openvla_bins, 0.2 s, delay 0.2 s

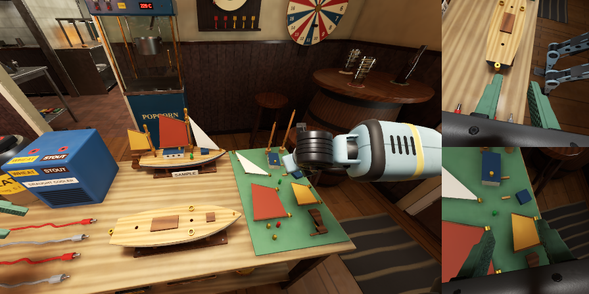R 263 63 534, 30 27 92, 92 -33 -20, 57. L -425 150 318, 70 49 52, 14 63 -77, 34. Base. Head -8 39. Camera 587, 0 -77 -63

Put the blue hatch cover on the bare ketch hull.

145 134 160 139 159 174 133 128 128 128 128 128 128 79 128 128 128 128 128
